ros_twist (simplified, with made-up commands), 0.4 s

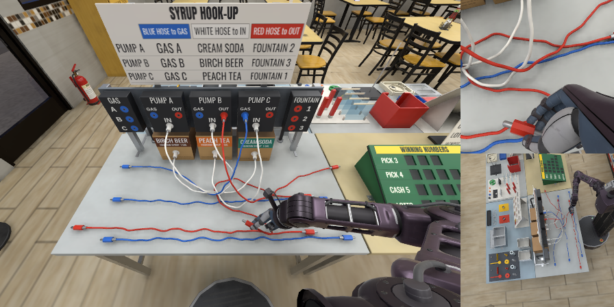R 318 -124 75, -12 75 -66, 52 -52 -68, 11, tips 13 26 104, 20 50 106, 5 48 105, -9 36 47, -19 35 43. Base. Head -9 49. Camera 128 -15 664, 65 -10 -75, -15 -99 0

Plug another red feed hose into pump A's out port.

twist: {linear: {x: 0.069, y: 0.040, z: 0.210}, angular: {x: 0.30, y: 0.14, z: -0.06}}
gripper: {position: 0.000}
thumb: {thumb_x: 0.004, thumb_y: 0.004, thumb_z: 0.000}
index: {index_x: 0.000, index_y: -0.003, index_z: -0.002}
middle: {middle_x: 0.000, middle_y: -0.003, middle_z: -0.002}
ring: {ring_x: 0.000, ring_y: 0.000, ring_z: 0.000}
little: {little_x: 0.000, little_y: 0.000, little_z: 0.000}
cmd_vel: {linear: {x: 0.000, y: 0.000}, angular: {z: 0.000}}
head: {pan: 0.00, tilt: 0.00}
